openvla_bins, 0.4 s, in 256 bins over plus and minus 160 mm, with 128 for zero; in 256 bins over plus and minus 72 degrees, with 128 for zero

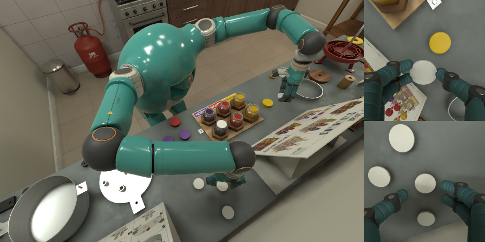R 148 217 580, 5 57 82, 99 -12 2, 48, tips 0 -33 145, 12 32 147, -12 32 147. L 449 -116 731, 9 59 80, 20 -80 57, 32, tips 0 25 145, 12 -24 146, -12 -25 146. Base. Camera 1464, -6 -57 -82

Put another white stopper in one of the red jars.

130 144 152 128 128 128 76 128 132 129 128 124 128 128 124 128 128 128 128 128 128 128 35 128 128 128 128 128 128 128 128 128 128 128 128
